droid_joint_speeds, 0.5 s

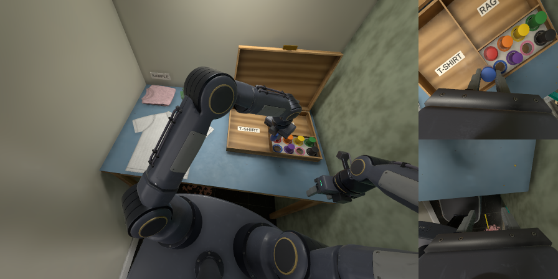R joints 1 2 -18 131 -27 43 -10, 290 -321 122, 0 0 -100, 15 -99 0, 60. L joints -37 59 3 74 -28 46 24, 521 -150 114, 24 -15 -96, -52 -85 0, 31. Torso joints 464. Base. Head 17 57. Camera 39 19 705, 52 16 -84, 29 -96 0

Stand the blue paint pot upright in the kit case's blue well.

[0.00, 0.00, 0.00, 0.00, 0.00, 0.00, 0.00, 0.46, -0.10, 0.21, -0.03, -0.09, -0.02, -0.09, 0.10, 0.75, 0.000, 0.000, 0.000, 0.000, 0.00, 0.00]
